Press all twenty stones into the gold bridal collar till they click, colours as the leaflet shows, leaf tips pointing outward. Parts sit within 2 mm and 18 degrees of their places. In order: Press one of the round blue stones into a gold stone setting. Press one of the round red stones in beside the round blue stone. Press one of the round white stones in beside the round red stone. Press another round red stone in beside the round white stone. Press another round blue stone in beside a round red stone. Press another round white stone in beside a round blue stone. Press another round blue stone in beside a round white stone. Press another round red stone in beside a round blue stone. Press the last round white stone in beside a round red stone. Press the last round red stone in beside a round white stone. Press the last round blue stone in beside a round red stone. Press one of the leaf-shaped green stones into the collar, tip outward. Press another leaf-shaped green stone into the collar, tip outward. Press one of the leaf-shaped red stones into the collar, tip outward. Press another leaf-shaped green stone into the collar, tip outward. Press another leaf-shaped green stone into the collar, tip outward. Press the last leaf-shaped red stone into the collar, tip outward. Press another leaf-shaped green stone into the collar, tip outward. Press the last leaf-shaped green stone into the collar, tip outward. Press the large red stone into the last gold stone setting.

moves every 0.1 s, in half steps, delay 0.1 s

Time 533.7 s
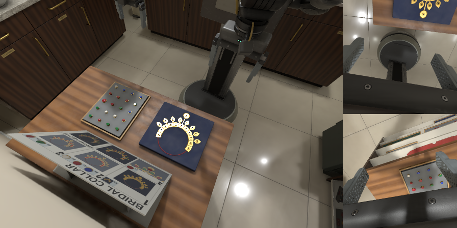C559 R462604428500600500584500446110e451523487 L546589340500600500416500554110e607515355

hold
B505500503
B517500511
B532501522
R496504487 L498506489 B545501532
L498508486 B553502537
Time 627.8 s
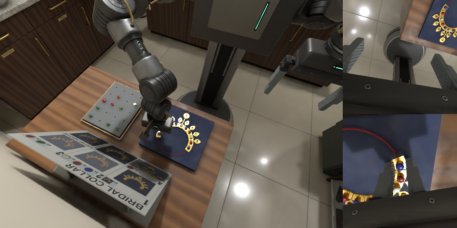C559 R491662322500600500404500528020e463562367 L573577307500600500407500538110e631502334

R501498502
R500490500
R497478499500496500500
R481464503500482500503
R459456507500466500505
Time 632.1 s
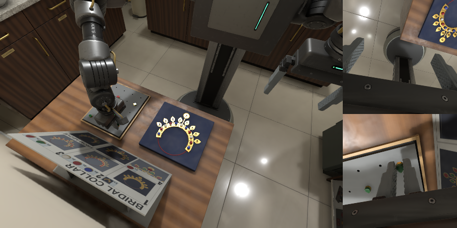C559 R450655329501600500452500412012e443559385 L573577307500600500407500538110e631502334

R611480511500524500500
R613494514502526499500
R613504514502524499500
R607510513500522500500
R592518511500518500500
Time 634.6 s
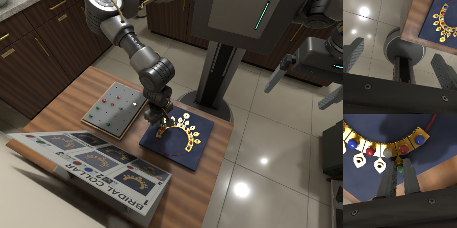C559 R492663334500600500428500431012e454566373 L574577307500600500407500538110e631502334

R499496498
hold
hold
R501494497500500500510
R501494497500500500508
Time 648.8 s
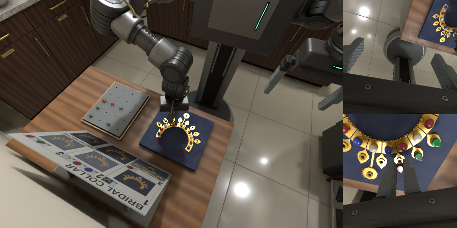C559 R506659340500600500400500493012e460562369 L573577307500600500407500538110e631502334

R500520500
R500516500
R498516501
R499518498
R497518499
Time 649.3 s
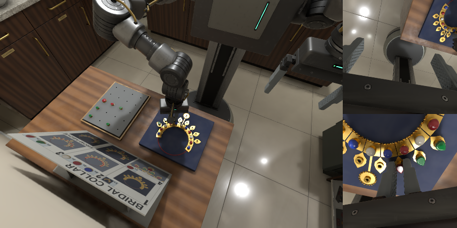C559 R507662341500600500400500493012e460566369 L574577307500600500407500538110e631502334

R497516499
R498506497
R499496498
hold
R499494498
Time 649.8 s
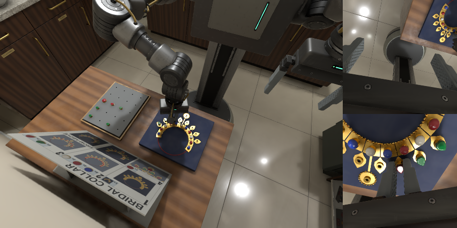C559 R506663341500600501400500493012e460566369 L573577307500600500407500538110e631502334

hold
hold
hold
R498494497498500501510
R498494497498500501508
hold
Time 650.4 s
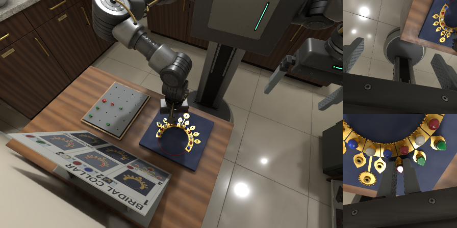C559 R506663341500600500400500493013e460566369 L573577307500600500407500538110e631502334

hold
R499494503
R501484502
R488470503500496500500
R469456507500486500500
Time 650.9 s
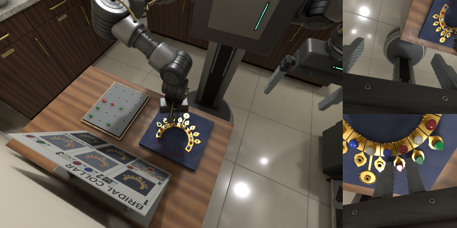C559 R506661340500600500400500493020e460564369 L573577307500600500407500538110e631502334

R439456515500472500506e456454539
R412468522502458499500
R394482527502448499500
R386490529500442500500
R384496530500440500500
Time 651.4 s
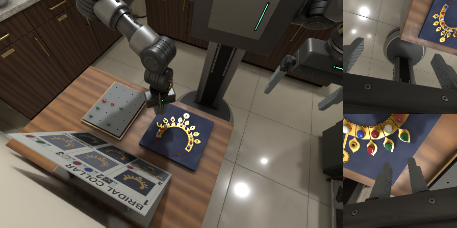C559 R490652344500600500406500467026e448556379 L574577307500600500407500538110e631502334

R386498529500438500500
R388502528500438500500
R388506528500440500500e456494565
R397514527500448500500
R408518522500456500500
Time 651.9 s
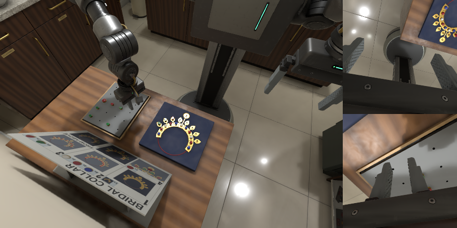C559 R462652352500600500435500424026e433554398 L573577307500600500407500538110e631502334

R431524518501468502500e476524534
R459524509501482502500e484530520
R482520504500490500500
hold
hold
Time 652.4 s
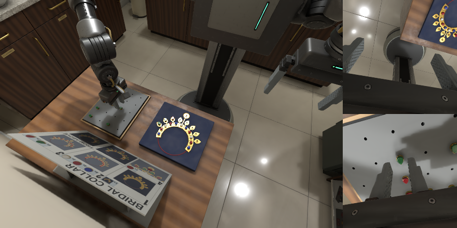C559 R446658355500600500455501410026e428559406 L573577307500600500407500538110e631502334

hold
R501500502
R501502502
R501514502
R501526502
R501532502
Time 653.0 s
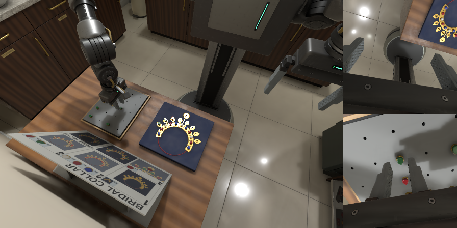C559 R446659355501600500456500410026e428560406 L573577307500600500407500538110e631502334

R500528500
R500518500
R501510502500500500474
hold
hold
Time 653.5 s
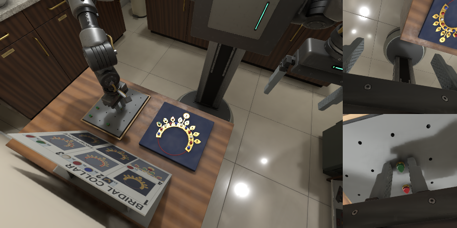C559 R446665356501600500456500410026e428563405 L573577307500600500407500538110e631502334

R500500500
hold
hold
R500498500
R500490500
R503476501500502500500
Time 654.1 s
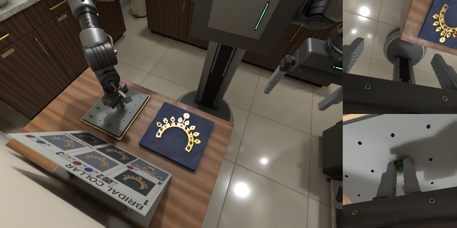C559 R446665356501600500456500410013e428563404 L573577307500600500407500538110e631502334

R515456498500512500500
R532440491500524500500
R563442484501538502500
R590454479501550502500
R607472475501558502500e537484442
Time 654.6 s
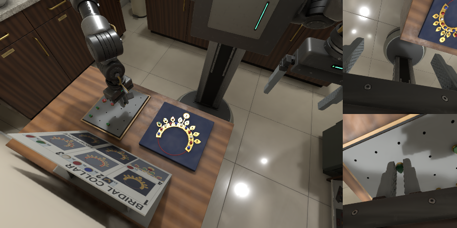C559 R455653354500600500439500421013e429558404 L573577307500600500407500538110e631502334

R611482473500564500500e546490434
R613490474500570500500e549496431
R612496475500572500500e554508428
R612500475500572500500e561504428
R613504474499572498500e575490427
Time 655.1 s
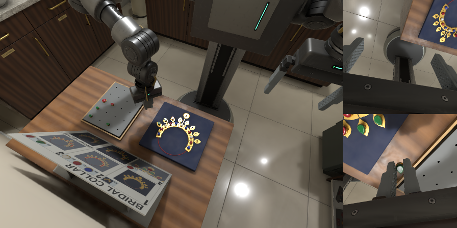C559 R483649347500600500406500466013e441556387 L573577307500600500407500538110e631502334

R613508474499568498500e578494429
R611508473500562500500e581506433
R599516478500552500500e574520442
R581522482500540500500
R554524488499526498500
